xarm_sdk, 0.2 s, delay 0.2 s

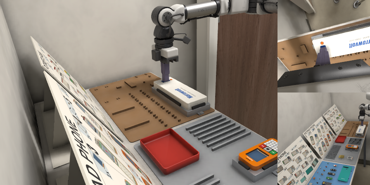R 587 -284 60, 1 0 -100, -41 91 0, 0. Base. Camera 670 556 405, 3 -90 -43, -99 2 -10
arm.set_servo_cartesian([587.4, -283.7, 59.5, -179.8, 0.7, -155.9])
arm.set_gripper_position(0)
base.move(0.0, 0.0, 0.0)

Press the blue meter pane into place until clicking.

arm.set_servo_cartesian([587.2, -283.6, 43.7, -179.8, 0.7, -155.9])
arm.set_gripper_position(33)
base.move(0.0, 0.1, 0.0)
